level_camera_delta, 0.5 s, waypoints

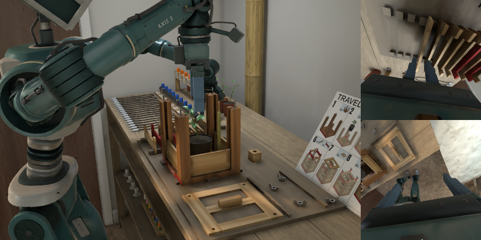R 25 242 833, -1 100 0, 3 0 -100, 110. L 80 526 1546, -9 97 24, -94 0 -33, 22. Base. Camera 638, -1 33 94, 100 4 0

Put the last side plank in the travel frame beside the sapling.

R500500500 L499531502501501500500 B500500500
